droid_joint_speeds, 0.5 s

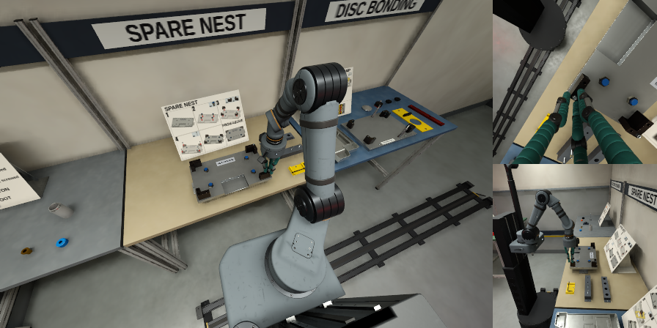R joints 44 -45 23 127 -9 34 2, 464 -101 106, 0 0 -100, 16 99 0, 18. Torso joints 817. Base. Head -17 52. Camera 13 147 784, 59 -18 -78, -29 -96 0

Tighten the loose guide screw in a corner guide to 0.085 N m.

[0.13, -0.18, 0.04, -0.08, -0.02, 0.06, -2.03, 0.85, 0.000, 0.000, 0.000, 0.000, 0.00, 0.00]
